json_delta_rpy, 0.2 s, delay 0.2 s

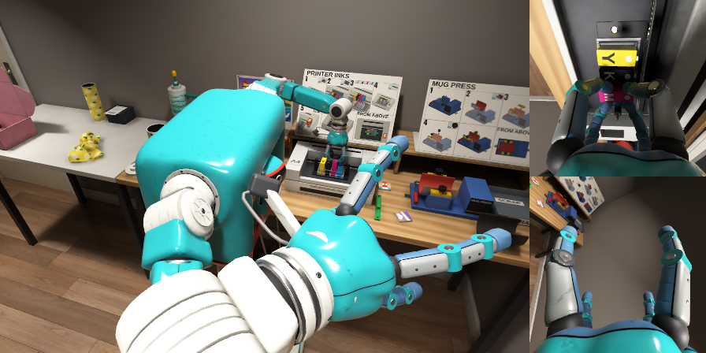R 360 -398 1456, 61 79 -10, 74 -53 41, 126, tips 0 -73 123, 72 0 123, 0 72 123, -72 0 123. L 268 504 957, 3 -4 -100, -67 74 -5, 26, tips 0 18 120, 19 0 121, 0 -21 121, -20 0 121. Base. Camera 296 -641 1665, -23 78 -58, 96 27 -1

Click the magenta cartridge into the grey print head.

{"left": {"position": {"x": -0.4, "y": -0.1, "z": -0.9}, "grip": 0.08, "thumb": {"thumb_x": 0.0, "thumb_y": -5.1, "thumb_z": -5.6}, "index": {"index_x": -5.0, "index_y": 0.0, "index_z": -8.0}, "middle": {"middle_x": 0.0, "middle_y": 5.0, "middle_z": -9.0}, "ring": {"ring_x": 4.0, "ring_y": 0.0, "ring_z": -9.0}}}
